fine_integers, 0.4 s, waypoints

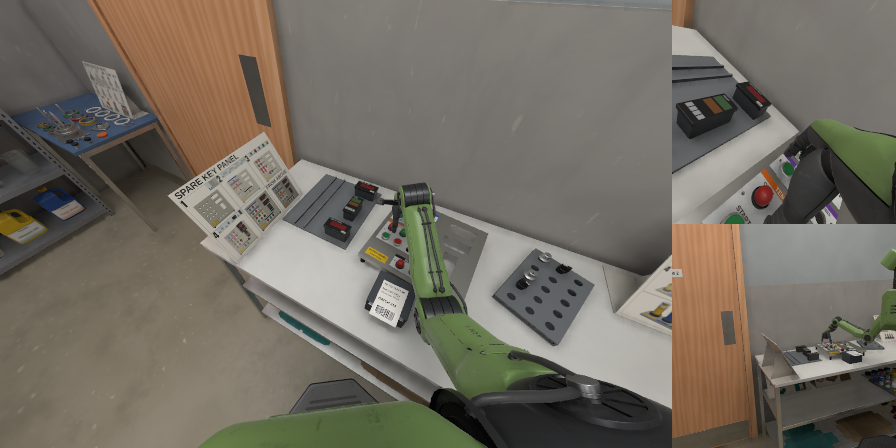R 626 -270 120, 0 0 -100, 94 -34 0, 64, tips 16 -8 124, 18 100 126, 6 42 78, -10 40 66. Base. Camera 127 -8 702, 64 -7 -76, -10 -99 0
62591,-26965,11964,25675,18059,25,6392,1553,-821,12427,1793,9969,12594,558,4173,7780,-991,4004,6575,0,0,0

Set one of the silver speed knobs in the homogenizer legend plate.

62595,-26967,11925,25675,18063,32,7215,1539,-1254,12332,1536,10614,12423,658,4373,7480,-993,4003,6586,1,0,-2
